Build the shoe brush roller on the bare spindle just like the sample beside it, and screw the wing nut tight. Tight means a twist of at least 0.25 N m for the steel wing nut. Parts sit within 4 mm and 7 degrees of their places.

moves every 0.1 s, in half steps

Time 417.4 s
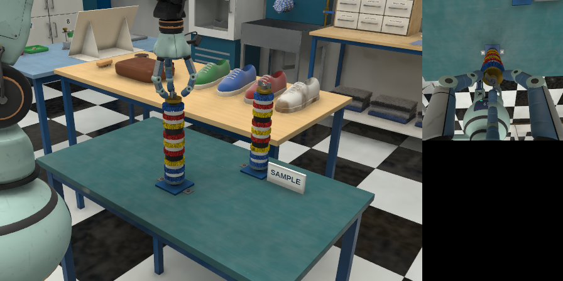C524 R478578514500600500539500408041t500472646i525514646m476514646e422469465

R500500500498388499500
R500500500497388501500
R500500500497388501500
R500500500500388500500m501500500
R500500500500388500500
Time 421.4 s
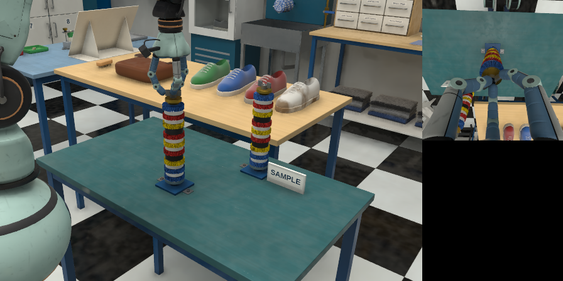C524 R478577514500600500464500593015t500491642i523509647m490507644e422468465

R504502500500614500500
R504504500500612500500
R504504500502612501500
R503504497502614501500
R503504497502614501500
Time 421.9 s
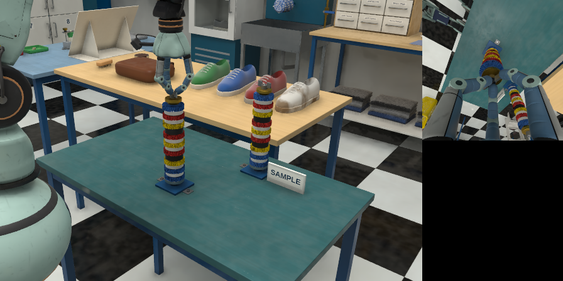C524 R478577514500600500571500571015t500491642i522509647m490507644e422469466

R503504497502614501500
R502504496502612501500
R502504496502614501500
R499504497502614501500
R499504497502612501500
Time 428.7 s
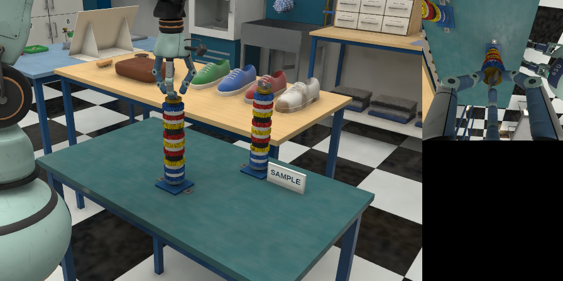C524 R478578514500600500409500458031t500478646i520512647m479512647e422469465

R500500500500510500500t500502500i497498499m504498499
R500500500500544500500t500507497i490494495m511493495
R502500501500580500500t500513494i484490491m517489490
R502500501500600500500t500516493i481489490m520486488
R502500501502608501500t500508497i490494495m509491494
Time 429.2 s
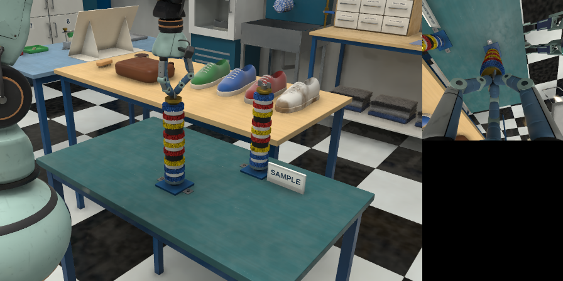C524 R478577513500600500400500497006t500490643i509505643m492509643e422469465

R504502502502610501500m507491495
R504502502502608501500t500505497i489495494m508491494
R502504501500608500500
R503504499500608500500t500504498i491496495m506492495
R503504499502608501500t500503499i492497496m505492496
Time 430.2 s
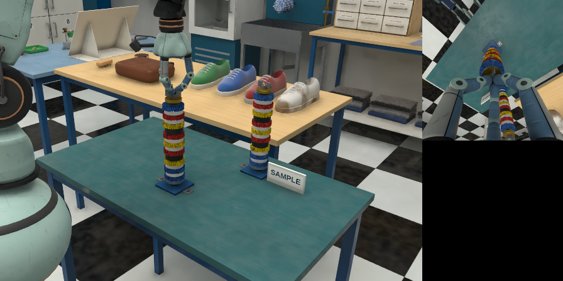C524 R478577514500600500549500587005t500490643i510504644m493509643e422469466

R501504498502606501500
R499504497500606500500i493497496m504493497
R498504499500588500500
R498504499500570500500
R498504499503560499500
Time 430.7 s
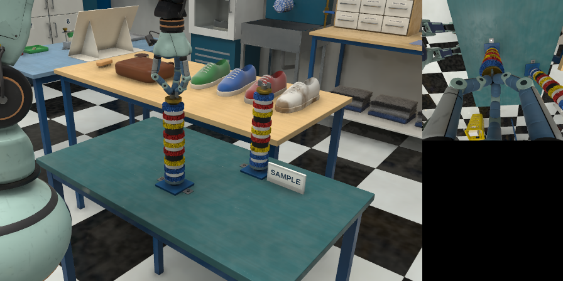C524 R478577514500600500598500521006t500490643i511503644m495510643e422469466

R497504501501558498500
R497504501500560500500
R499504502500560500500
R499504502502560501500
R498504504502558501500
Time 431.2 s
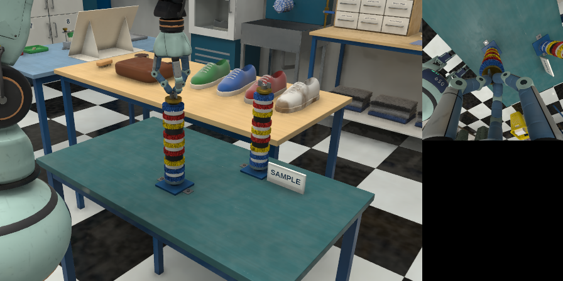C524 R478577513500600500595500468007t500489643i512502644m501512641e422469465

R498504504500544500500i492500497m495491500
R498506504500530500500
R500506504500524500500i490501496m490493503
R500506504500522500500i490501497m491493504
R502506505500520500500
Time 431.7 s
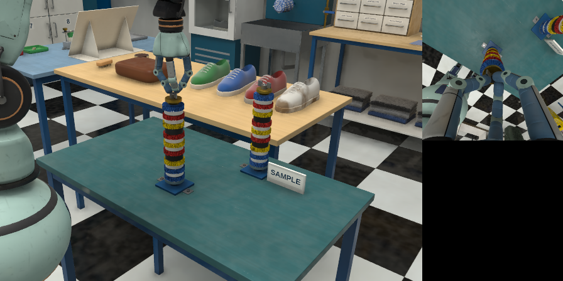C524 R478577513500600500583500444008t500488644i514501644m505510637e421468465

R502506505500520500500
R502506505500522500500
R502506505500522500500
R502506505500522500500t500503499i490502497m488493505
R504506506500522500500t500502499i491503497m487494505
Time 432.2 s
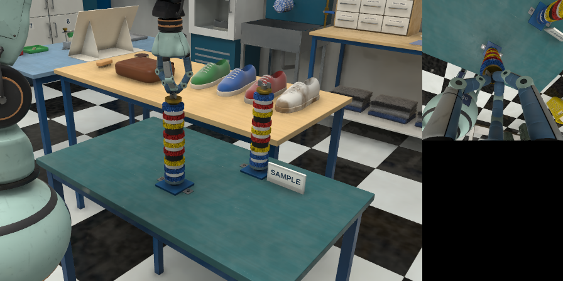C524 R478577513501600500570500429010t500488644i515500645m506510637e421468465

R504506506499522502500
R504506506499522502500t500501500i492504498m486494506
R502500501500494500500
hold
R501502503
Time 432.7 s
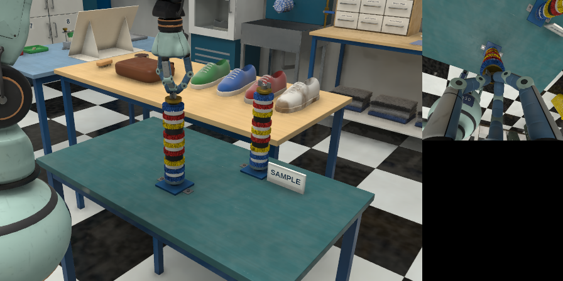C524 R478577513500600500568500426009t500488645i514502645m506510637e421468465

R501502503
hold
R500500500500500500500
hold
hold
hold
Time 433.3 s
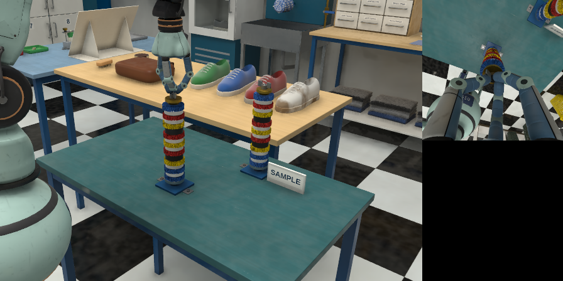C524 R478577513500600500568500427009t500488645i514502645m506510638e421468465

R501502503500464500500t500500499i495501498m487498506
R501502503498430499500t500492501i503506500m480502507
R499502502498430499500t500481502i515513502m470508509
R498504499500446500500t500479502i521516502m468511508
R497504497499468502500t500481501i517512502m464513508
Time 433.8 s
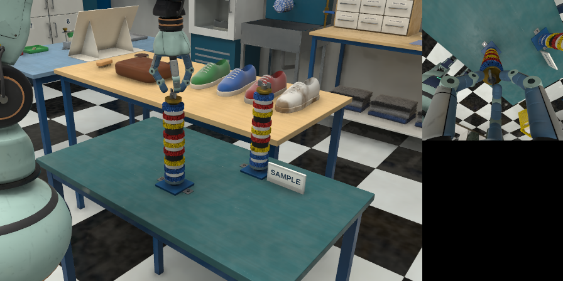C524 R478577514501600500594499465034t500471646i525513646m491515642e421468465

R496504494499486502500i510507500m465510505
R497502497500494500500m476503501
R500498500500496500500m496499500
R501488503m505497500
R500472500
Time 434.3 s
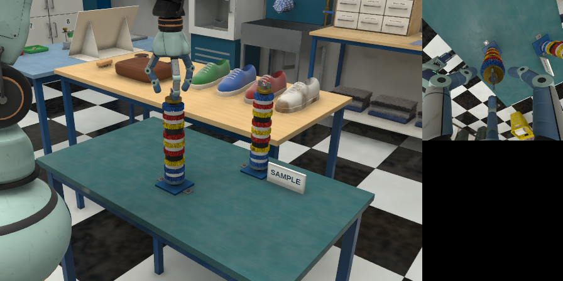C524 R478576513500600500596500473067t500460647i535520646m461522647e421468465

R497448501
R498426504
R496416516
R493418527
R492436529
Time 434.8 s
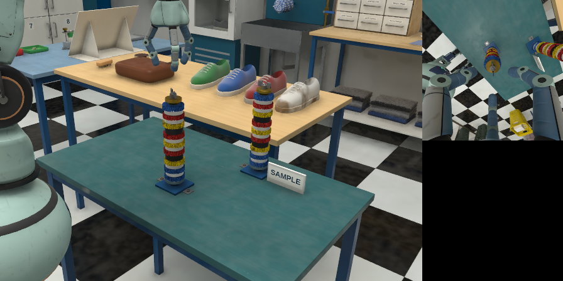C524 R477557516501600500596499473065t500460647i535520646m465520647e416466461

R495456524
R498474516
R498486510
R498492504
R499496502
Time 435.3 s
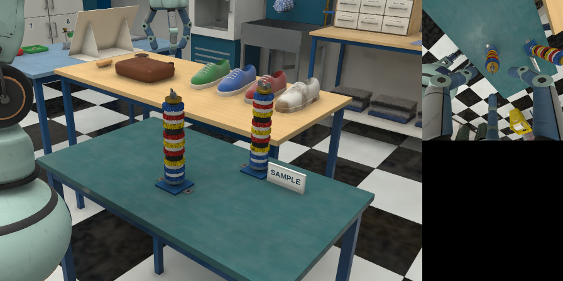C524 R476550520500600500596500473065t500460647i535520646m465520647e415466461

hold
hold
hold
R500500500
hold
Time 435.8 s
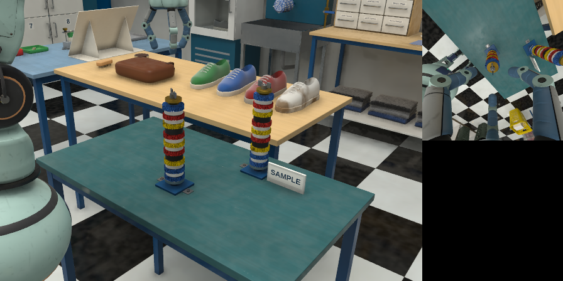C524 R476550520500600500596500473065t500460647i535520646m465520647e415466461

hold
hold
hold
hold
hold
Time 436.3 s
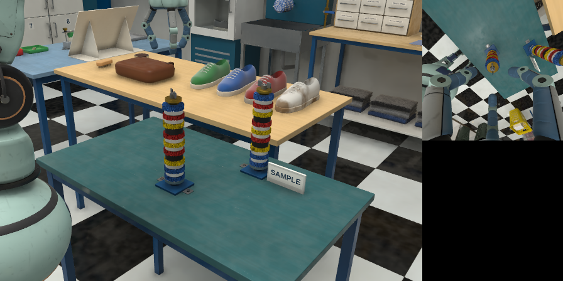C524 R476550520500600500596500473065t500460647i535520646m465520647e415466461

done
